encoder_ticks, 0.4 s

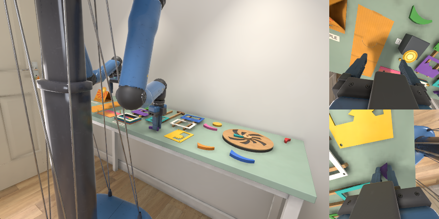R joints -7 -29 124 0 -95 114, 254 -194 20, 0 0 -100, -96 29 0, 20. L joints 5 13 101 0 -114 -5, 504 251 114, 0 0 -100, 0 -100 0, 94. Torso joints 721. Base. Camera -563 -552 379, 89 35 -28, 38 -92 6
1970,1716,3464,2050,964,3340,20,2103,2200,3194,2048,750,1993,94,721,0,0,2048

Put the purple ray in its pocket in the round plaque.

2047,1735,3528,2048,879,3216,17,2103,2201,3193,2048,750,1993,94,721,0,0,2048
